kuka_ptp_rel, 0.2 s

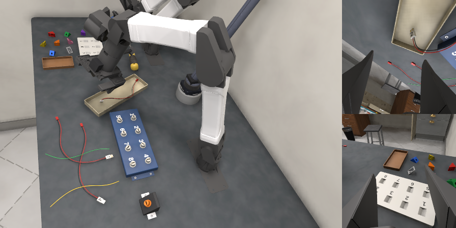R joints -61 -34 175 0 13 120, 280 -336 125, 92 35 -18, 38 -91 16, 75. L joints 50 18 89 54 106 78, 336 -22 99, 40 -6 -91, -46 85 -25, 75. Camera 442 566 669, -38 -55 -75, -91 35 21

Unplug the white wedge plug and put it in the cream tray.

L: PTP_REL {A1 0.42, A2 -1.19, A3 -3.64, A4 4.95, A5 0.07, A6 0.33}
